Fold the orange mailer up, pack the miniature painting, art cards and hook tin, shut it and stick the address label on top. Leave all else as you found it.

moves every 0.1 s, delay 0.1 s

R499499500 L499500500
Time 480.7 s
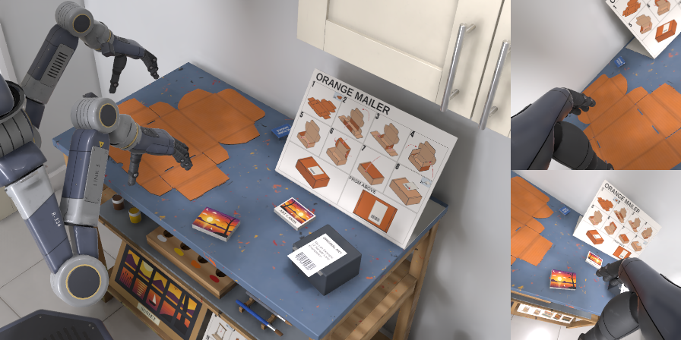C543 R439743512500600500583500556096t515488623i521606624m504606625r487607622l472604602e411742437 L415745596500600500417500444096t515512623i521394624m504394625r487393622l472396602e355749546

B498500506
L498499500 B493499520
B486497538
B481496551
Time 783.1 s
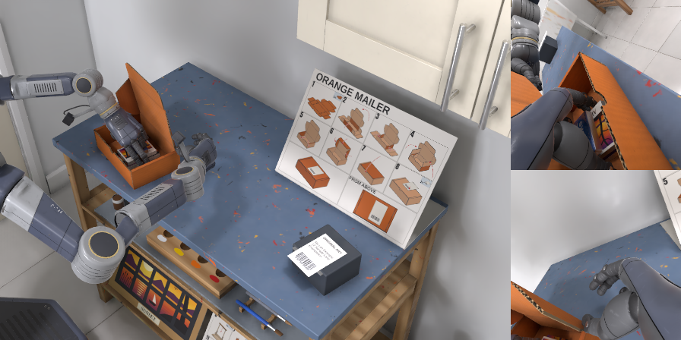C543 R445789587447541574581500559036t514524624i524575626m506575625r490540566l479539560e412761468 L408810600527595516441503581095t515508624i524398625m506399626r490460566l478461560e306773625

R479500505t502491501e501496496 Lt500499500
R480500511t502489501 Le503496502
R484499516t503488501
R490499519t503490501
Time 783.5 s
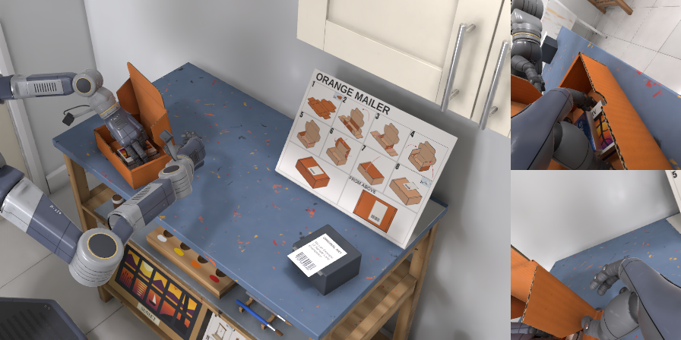C543 R438789589446541574581500559041t514519624i524575626m506575625r490540566l479539560e411760466 L408810600527595517441503581095t515508624i524398625m506399626r490460566l478461560e306773626

R495500519
R498500518t502497500 Lt500499501
R500500514t502500500
R500500508t501503500
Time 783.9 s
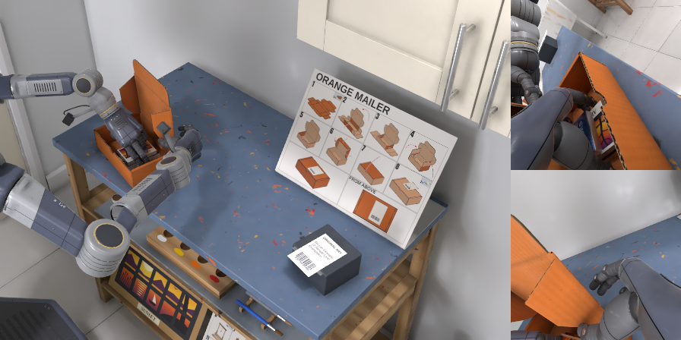C543 R437789597446541573580500560049t515511625i524576626m506575625r490540566l479539560e414760471 L408810600527595517441503581094t515508624i524398625m506399626r490460566l478461560e306773626

Rt501505500
R500499501500501500500t501506500 Li502504501
Rt501506500
R500500500t501506500
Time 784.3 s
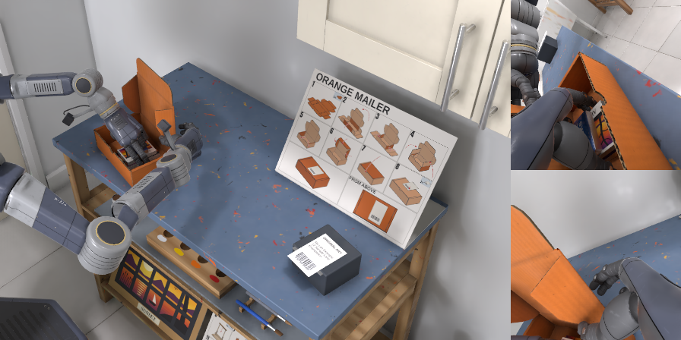C543 R437789598446541574581500559046t516514625i524576626m506575625r490540566l479539560e414759473 L408810600527595517441503581094t515508624i524398625m506399626r490460566l478461560e306773626

Rt500506500 Lt500499500
Rt500506500
Rt499501500i500495500m500495500
R499500500t499499500
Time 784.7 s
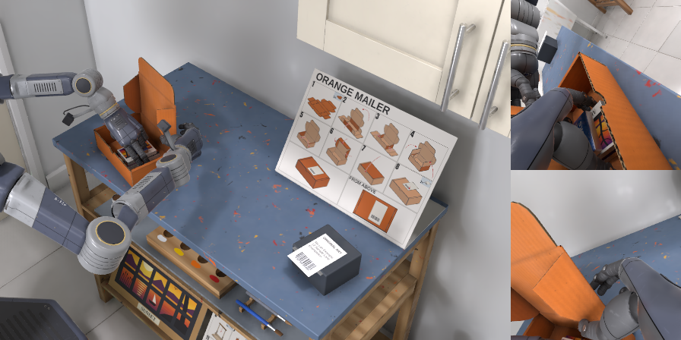C543 R437789598446541574581500559044t516516625i524576626m506575625r490540566l479539560e414759473 L408810600527595517441503581094t515508624i524398625m506399626r490460566l478461560e306773626

R498500499i500495500m500495500
R497500498i500494500m500495500
R497500499i500495500m500495500 Li503505502
R497500499i500494500m500495500
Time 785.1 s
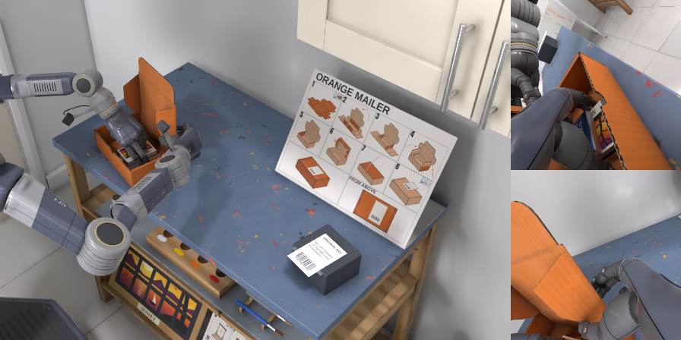C543 R436789597446541574581500559038t515515625i524568626m506568625r490540566l479539560e414759472 L408810600527595517441503581094t515508624i524398625m506399626r490460566l478461560e306773626

R497500499i500494500m500495500
R497500499i500494500m500495500
R498500499i500494500m500495500 Li503503501
Ri500494500m500495500
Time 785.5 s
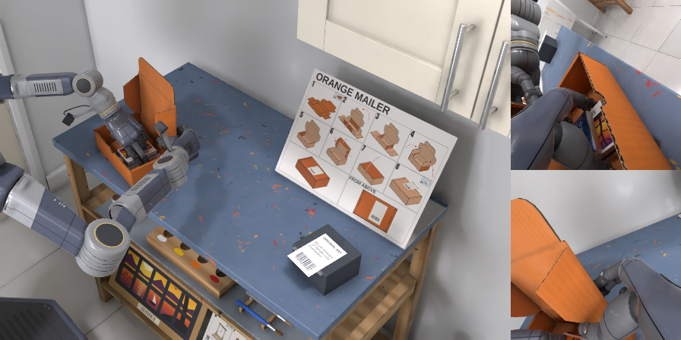C543 R435789596446541574581500559032t514514625i524561626m506562625r490540566l479539560e414759471 L408810600527595517441502581094t515508624i524399626m506399626r490460566l478461560e306773626

Ri500499500m500495500 Li503502500
Rt501511499i499496499m500498499
Rt502524495i498491496m500494496r500500497l500500498 Li503501499
R499499500t503535491i497485494m500489493l501500497 Li503500499
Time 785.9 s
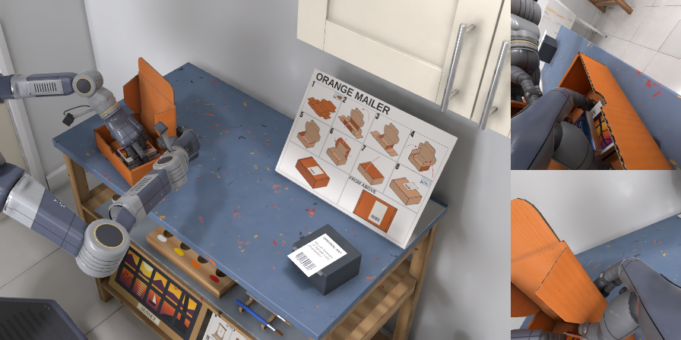C543 R435790596446541574581500559028t514515625i524559626m506559625r490540566l479539560e414759471 L408810600527595517441502581094t515508624i524400626m506399626r490460566l478461560e306773626

Rt504534491i497484493m499487493r500500497 Li503499499
Rt505531491i497481493m499486494r500500497l501501497 Lt500498501i504497498
Rt502515495i498485494m499487495r500500497 Lt501498500i504496497
Rt502512496i498486495m500489496r500500497l501500498 Lt501498500i504494496
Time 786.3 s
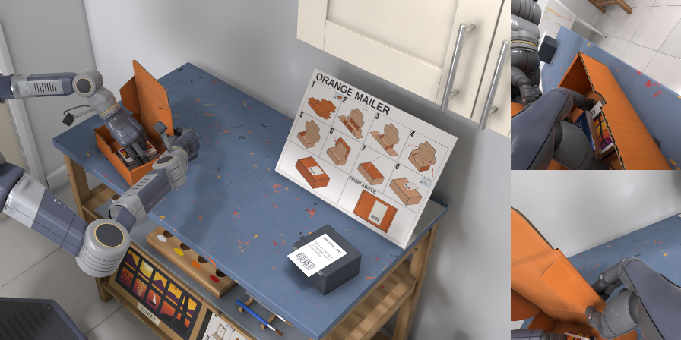C543 R435790597446541574581500559001t515535621i523551624m506552622r490540562l479540556e414759471 L408810600527595517441502581094t514507624i524399626m506399626r490460566l478461560e306772626

Rt501512497i496489496r500500497l500500498 Lt501500500i502499498
Rt501509497i495494497m499494497l500500498 Lt501496502i500504502m500502500l501500499
Rt501508497i497494497r500501497l500500498 Lt501495502i499506503m500503500r500500497l501500498
Rt502506498i499495498m499496498l500501498 L499499499t501497501i499505503m500502500l500500497
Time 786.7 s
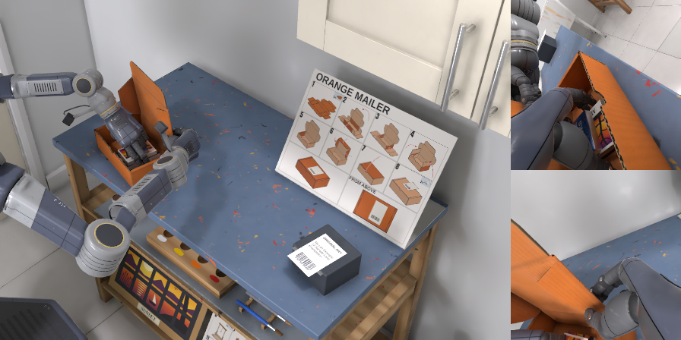C543 R435789596446541574581500559002t514533623i522549624m506550623r490540559l479540553e414759471 L408810600526595517441502581093t514506625i524396624m506399626r490460566l479461559e306772626

Rt502507498i499494498 L499485499t501499500
Rt502506499i499495498r500501499 L499467499501499501500i500503501m500499500
Rt501510498i499492498m499493498l500501499 L496454499500498501500t500504499i500499500m500498500r500500502l500500502
Rt501510498r499501499 L490455498497495501500l501501502
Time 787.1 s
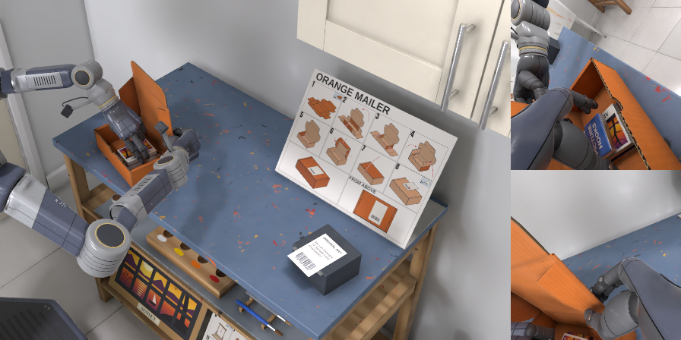C543 R435789596446541574581500559002t515532623i523549624m506550623r490541557l478541552e414759471 L408801600525595518440500580088t515504625i523401627m506400626r490460563l478460557e308770628

Ri498492498m499493498r499501499 L481464496493490501500l500500502e491493509
Rt501509498r500501499 L477475495491486502500r500500502l500500501
Rt501507498i499496498m500497499 L478481496491484502500l500500501
Rt501506499m500498500r500501500 L482485496492484500500
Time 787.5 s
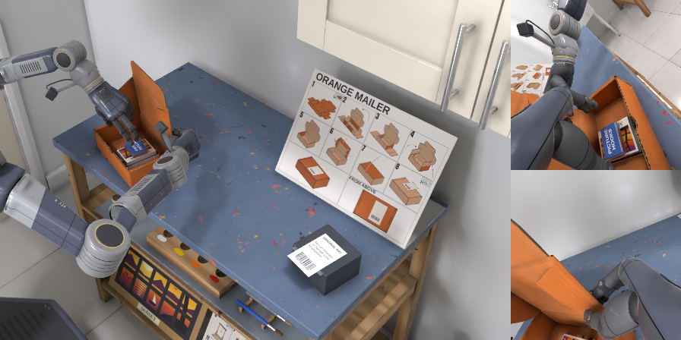C543 R435789596446541574581500559002t514531624i523547625m506548624r490542556l478542551e414759471 L400787598520597512428507569093t515508624i523400626m506399626r490460566l478461559e305766631

Rt500505499i500497499m500499500 L487487497492483499500
Rt500502500i500499500m500499500r500500501l501500501 L490489497493483499500
Rm500500499r500499502l501499502 L492489497494483498500
Rt500502500r500499503l501499503 L493490497494483497500
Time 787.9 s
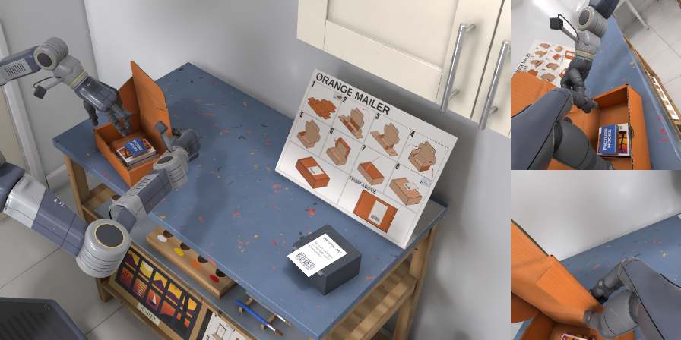C543 R435789596446541574581500559003t515530624i524548625m506549625r490543556l478542551e414759471 L395781597520598506413515547093t515508624i523400626m506399626r490460566l479461560e299770631

Rt500501500r500499503l500499503 L494491497494483497500
Ri500499500m500500501r500499503l500499503 L495491498494483498500e498505497
Rt500501500r500499503 L495491498494483497500e499504497
Rl501500502 L495491497495483497500
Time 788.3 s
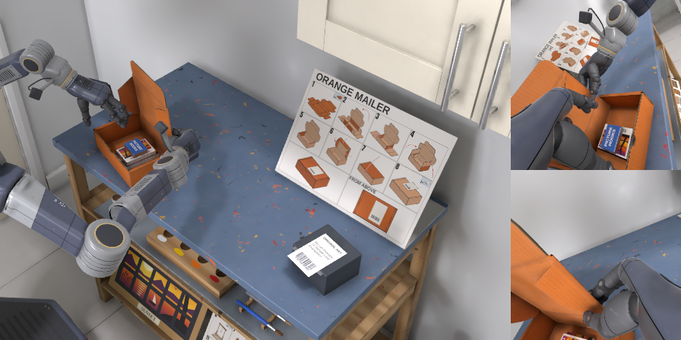C543 R435789596446541574581500559005t515529624i524548625m506550625r490541560l478540555e414759471 L393777596523597502405522521093t515508624i523400626m506399626r490460566l479461560e297774629

Rt500501500r500500502 L495491497495483497500
Rr500500502l500500502 L496493498495487498500
Ri499500500
Rr500500502 L499499500500499500500
